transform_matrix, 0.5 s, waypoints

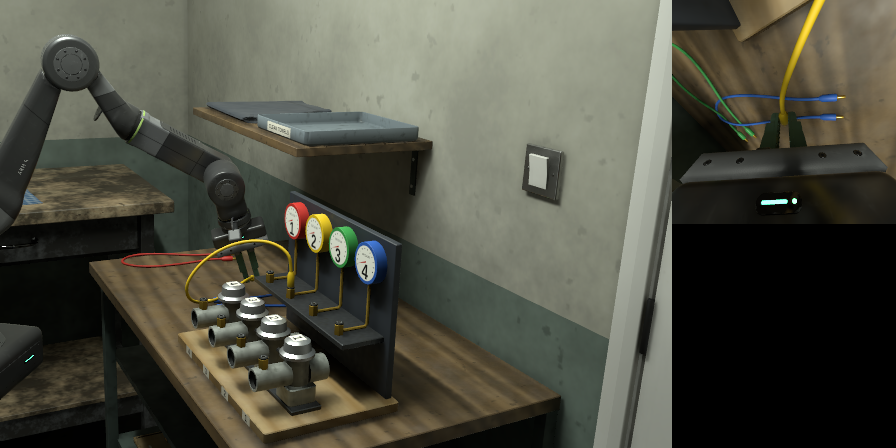R 583 255 79, 20 26 -94, -91 -30 -28, 12. Base. Camera 954 -1321 648, -12 96 -27, 99 13 5
matrix: 0.355 -0.913 0.201 0.583 -0.918 -0.299 0.262 0.255 -0.179 -0.278 -0.944 0.079; gripper: 0.012
base: 0.000 0.000 0.000

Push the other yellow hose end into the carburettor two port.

matrix: 0.696 -0.560 0.450 0.582 -0.711 -0.627 0.319 0.169 0.104 -0.542 -0.834 0.120; gripper: 0.000
